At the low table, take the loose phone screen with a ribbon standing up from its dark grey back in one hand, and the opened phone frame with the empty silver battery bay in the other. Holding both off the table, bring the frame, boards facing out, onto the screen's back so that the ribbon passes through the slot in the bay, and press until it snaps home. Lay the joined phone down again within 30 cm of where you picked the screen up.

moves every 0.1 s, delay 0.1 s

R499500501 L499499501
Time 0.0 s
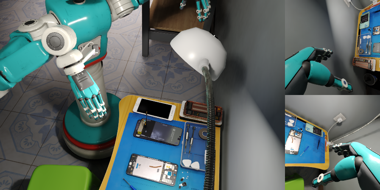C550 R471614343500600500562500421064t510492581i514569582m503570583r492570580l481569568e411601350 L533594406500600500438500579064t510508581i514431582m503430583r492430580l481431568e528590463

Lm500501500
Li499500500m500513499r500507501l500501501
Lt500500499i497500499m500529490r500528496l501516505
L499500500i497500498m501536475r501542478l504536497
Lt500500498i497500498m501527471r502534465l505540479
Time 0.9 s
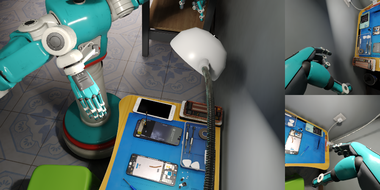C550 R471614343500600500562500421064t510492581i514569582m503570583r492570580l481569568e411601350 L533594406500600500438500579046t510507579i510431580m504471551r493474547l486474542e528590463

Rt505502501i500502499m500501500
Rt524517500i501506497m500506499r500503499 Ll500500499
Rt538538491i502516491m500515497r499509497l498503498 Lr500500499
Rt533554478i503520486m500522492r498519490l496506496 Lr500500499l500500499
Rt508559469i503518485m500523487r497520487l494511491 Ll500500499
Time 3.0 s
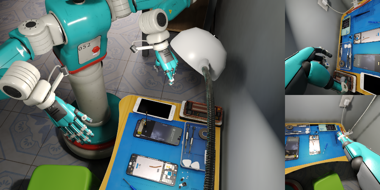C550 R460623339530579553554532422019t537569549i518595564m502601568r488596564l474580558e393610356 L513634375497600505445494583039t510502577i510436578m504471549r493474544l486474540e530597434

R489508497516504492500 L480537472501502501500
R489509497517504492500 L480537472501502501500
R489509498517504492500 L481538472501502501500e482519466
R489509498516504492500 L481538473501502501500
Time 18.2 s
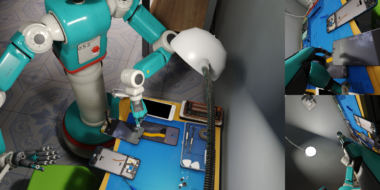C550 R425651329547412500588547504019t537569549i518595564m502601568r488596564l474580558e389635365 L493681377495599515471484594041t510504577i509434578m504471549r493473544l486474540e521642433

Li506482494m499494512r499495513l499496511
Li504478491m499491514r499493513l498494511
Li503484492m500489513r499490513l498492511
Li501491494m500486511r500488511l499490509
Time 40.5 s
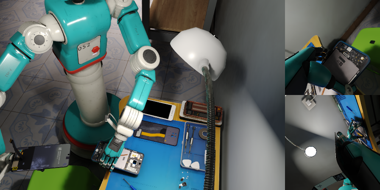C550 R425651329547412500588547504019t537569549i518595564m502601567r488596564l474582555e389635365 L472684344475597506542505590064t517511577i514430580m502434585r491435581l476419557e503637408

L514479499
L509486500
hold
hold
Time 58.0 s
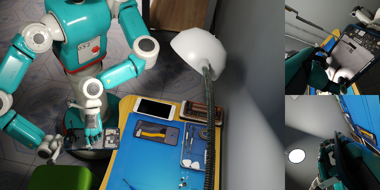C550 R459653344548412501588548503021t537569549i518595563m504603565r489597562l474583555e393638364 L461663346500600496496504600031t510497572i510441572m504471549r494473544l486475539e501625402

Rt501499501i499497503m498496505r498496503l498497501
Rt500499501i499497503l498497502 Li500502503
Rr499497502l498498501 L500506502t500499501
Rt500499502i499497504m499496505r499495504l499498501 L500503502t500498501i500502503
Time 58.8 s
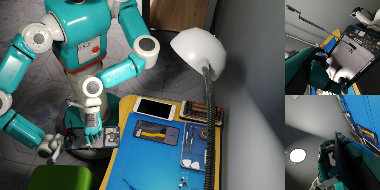C550 R459652344547412500588547503020t535569549i517595564m502602567r487595563l472581554e392638364 L461661346500600496496504600031t511497572i509441573m504471549r494473544l486475539e501624401

Rm500495505l500498503 L500498502t501483498i503518495m500500498r500500498l500500498
Rr501499501l500500502 Lt502473493i504525489
Rt501500500i501498502r501499502l501499502 L500500501t501484496i501513495m500500498r500500498l501500498
Rt500501499i501501499m500498502r501498503l501500501 Lt499511501i498488504m500500502r500500501l500500501
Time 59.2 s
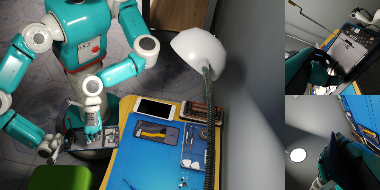C550 R459651344547412500588547503018t537568550i517592567m502599570r488595564l473581556e392638364 L461661347500600497496503600000t512475569i513464565m504471547r494473542l486475537e501624401

Rt500501499i501502497r500499502l501498502 Lt498525503i497479506m500500502
Rm500499501r500498502l501498502 Lt498527501i498481504l500500501
Ri500501498 Lt499521498i499488501r500500501l500500501
Rt501500500i500501500r501498502 Li499492501
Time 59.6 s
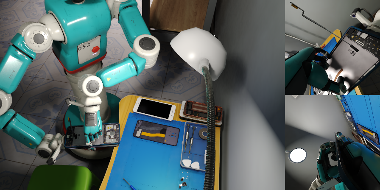C550 R459651344547412500588547503018t537569549i518594564m503600569r488594565l474580557e392638364 L461660346500600497496503600032t510500572i510445572m504471549r494473543l486475539e501624401

Ri500500501m500499501r500498503l500498502 Li499493501
Ri500500501 Lt500507498i499494501
Rt499500500m500499501r500499502 Lt500506499
Ri500500499r500497503 Lt500505499
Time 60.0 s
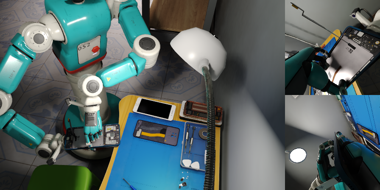C550 R459651344547412500588547503019t537568549i518595564m503600568r489595565l474580557e392638364 L461660346500600497496503600035t510501572i510441573m504471549r494473543l486475539e501624401

Ri500501498m500500501r500496503l500499502 Lt500504499
Rt499500500r500499501 L500500501500501500500t500503499
Ri500501498l500500501 L500500501500502500500t500502499
Rm499500500r499499500l500498502 L500500500500503500500
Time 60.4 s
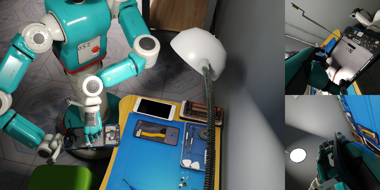C550 R459651344547412500588547503019t535569549i518594565m503601568r489595565l474581557e392638364 L461660346500600497497503600035t510501572i509441573m504471549r494473543l486475539e501623401

Rt501500500i500501499r499499500l500499500 L500500500500503500500t499501499i500497501
Rm499500499 Lt499500499
Rr500498502 L500499501t499499499
Ri500502498m500500499r500499501l500499501 L500498501t500499499i501498500
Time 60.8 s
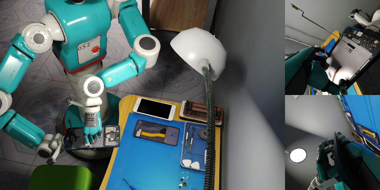C550 R459651344547412500588547503019t536569549i518595564m503601568r488595564l474580556e392638364 L461660346500600497500503600035t510500572i509440573m504471549r494473543l486475539e501623401

L500497502t500498499i501499500
Rt501500500m500501498r500499501l500500501 L500496502
Rr500500501l500501500 L500496501t500498500i500502500
Rm500501497l500501499 Li500503499
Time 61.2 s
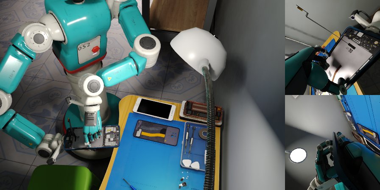C550 R459651344547412500588547503020t537568549i518596563m503600569r488594565l474581557e392638364 L461659346500600497500503600033t510498572i510439573m504471549r494473543l486475539e502623401

Rm500501497r500501499
Rm500501497l500501499
Rm500501496l500500499
Rt499500500l500501499
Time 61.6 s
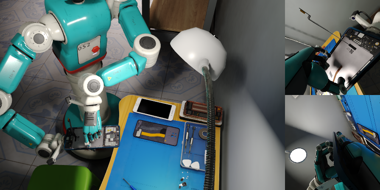C550 R459651344547412500588547503020t537568549i518596563m503601568r488595564l474581556e392638364 L461659346500600497500503600031t510497572i510442572m504471549r494473543l486475539e501623401

Rm500501497 L500499502
Rm500501500r500499501
Rt499500500m500500502r500499501
Rt501500500l499500499 L500500501
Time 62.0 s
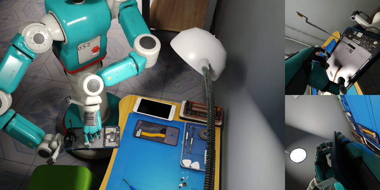C550 R459651344547412500588547503021t536569549i518596563m503602566r489596564l474582556e392638364 L461659346500600497500503600031t510497572i510442572m504471549r494473543l486475539e502623401

Rr500499501 L500501501
Rt501500500 L500502501
Rt499500500l500499500 L500503501
Rt499500500r500499502l500500499 L500502501
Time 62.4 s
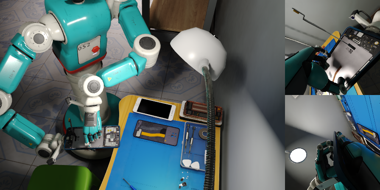C550 R459651344547412500588547503020t537569549i518596563m503602567r488595564l473581557e392638364 L461660346500600497500503600031t510497572i510442572m504471549r494473543l486475539e501623401

L500501502
Rr500500501 Lt501500500
Rt499501500 L500500503
Rr500501499 Li500500501
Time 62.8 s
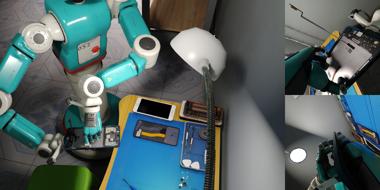C550 R459651344547412500588547503020t536569549i518596563m503601567r488596564l474581557e392638364 L461660346500600497500503600031t510497572i510441572m504471549r494473543l486475539e501624401

Rl500500499
Rt501500500l500500499 L500499502i499500501
Rl500500498 Lt500499500
Rl500500498 L500499502
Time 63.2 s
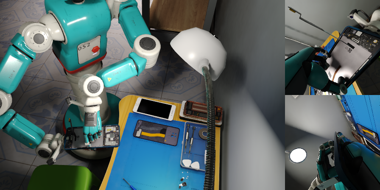C550 R459651344547412500588547503020t537569549i518596563m503602567r488597563l474581556e392638364 L461660347500600497500503600030t510497572i510442573m504471549r494473543l486475539e502624402

Rl500501498 L500498502
Rt501499500l500501497 L500497501t500500501
Rl500501497 L500496501
Rt500500501l500502496 Li501500499
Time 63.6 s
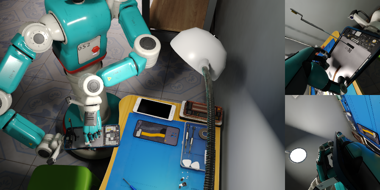C550 R459651344547412500588547503021t537568549i518596563m503602567r488597563l474582556e392638364 L461659347500600497500503600030t510496573i509441573m504471549r494473543l486475539e502623401

Rt501499501l499501496 L500498502
Rl499502496
Rt499500500l499502496 Lt500500499
Rt500501500r500499501
